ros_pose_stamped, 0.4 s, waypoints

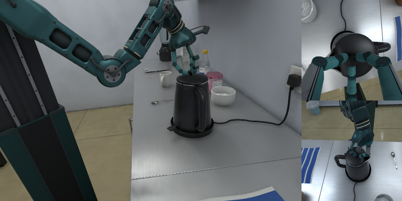R 321 466 242, 31 1 -95, 10 -99 3, 20, tips 0 -18 152, 16 9 152, -16 9 152. Camera 632 -102 436, -62 66 -43, 76 65 -10
pose: {position: {x: 0.3210, y: 0.4662, z: 0.2424}, orientation: {x: 0.986, y: 0.052, z: 0.158, w: 0.005}}
gripper: {position: 0.0200}
thumb: {thumb_x: 0.0000, thumb_y: -0.0177, thumb_z: 0.1522}
index: {index_x: 0.0163, index_y: 0.0094, index_z: 0.1521}
middle: {middle_x: -0.0159, middle_y: 0.0092, middle_z: 0.1522}

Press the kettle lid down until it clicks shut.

pose: {position: {x: 0.3185, y: 0.4637, z: 0.2585}, orientation: {x: 0.986, y: 0.051, z: 0.156, w: 0.005}}
gripper: {position: 0.0335}
thumb: {thumb_x: 0.0000, thumb_y: -0.0281, thumb_z: 0.1521}
index: {index_x: 0.0239, index_y: 0.0138, index_z: 0.1518}
middle: {middle_x: -0.0239, middle_y: 0.0138, middle_z: 0.1520}
